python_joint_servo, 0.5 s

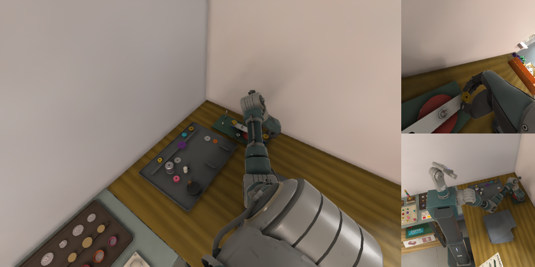R joints 13 28 46 78 -29 -103 80, 274 -662 58, 1 -1 -100, -75 -66 0, 24, tips 15 27 124, 24 65 125, 6 66 125, -9 42 56, -22 41 51. Torso joints 763. Base. Head -46 48. Camera 107 -63 683, 47 -48 -75, -72 -70 0
arm.servo_j([0.226, 0.491, 0.808, 1.357, -0.503, -1.794, 1.391])
arm.gripper.move(0.024)
arm.move_thumb(0.015, 0.027, 0.124)
arm.move_index(0.024, 0.065, 0.125)
arm.move_middle(0.006, 0.066, 0.125)
arm.move_ring(-0.009, 0.042, 0.056)
arm.move_little(-0.022, 0.041, 0.051)
torso.move(0.763)
base.move(0.000, 0.000, 0.000)
head.move(-0.797, 0.838)

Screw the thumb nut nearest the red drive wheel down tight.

arm.servo_j([-0.188, 0.493, 0.878, 1.651, 0.081, -1.358, 0.666])
arm.gripper.move(0.034)
arm.move_thumb(0.015, 0.023, 0.124)
arm.move_index(0.024, 0.071, 0.125)
arm.move_middle(0.006, 0.072, 0.125)
arm.move_ring(-0.010, 0.040, 0.064)
arm.move_little(-0.021, 0.040, 0.056)
